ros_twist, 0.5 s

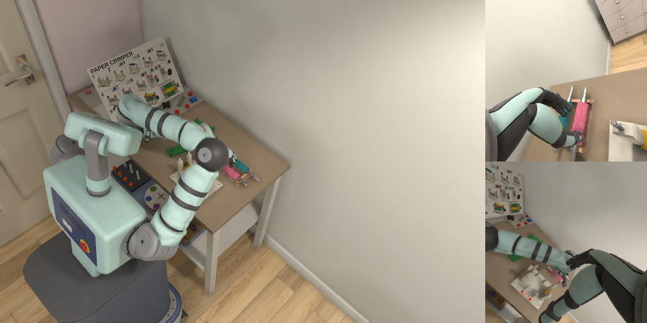R 337 63 373, 0 0 -100, 100 0 0, 81, tips 13 -10 103, 18 89 104, 3 90 105. L 571 -40 91, 0 1 -100, -77 64 0, 36, tips 12 -15 104, 20 -64 105, 5 -64 106. Base. Camera -184 -692 1363, 50 38 -78, 68 -72 9

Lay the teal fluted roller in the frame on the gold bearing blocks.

right_twist: {linear: {x: 0.000, y: 0.000, z: 0.000}, angular: {x: 0.00, y: 0.00, z: 0.00}}
right_gripper: {position: 0.081}
right_thumb: {thumb_x: 0.000, thumb_y: 0.000, thumb_z: 0.000}
right_index: {index_x: 0.000, index_y: 0.000, index_z: 0.000}
right_middle: {middle_x: 0.000, middle_y: 0.000, middle_z: 0.000}
left_twist: {linear: {x: 0.082, y: -0.009, z: -0.011}, angular: {x: 0.00, y: 0.00, z: 0.72}}
left_gripper: {position: 0.036}
left_thumb: {thumb_x: 0.000, thumb_y: 0.000, thumb_z: 0.000}
left_index: {index_x: 0.000, index_y: 0.000, index_z: 0.000}
left_middle: {middle_x: 0.000, middle_y: 0.000, middle_z: 0.000}
cmd_vel: {linear: {x: 0.000, y: 0.000}, angular: {z: 0.000}}
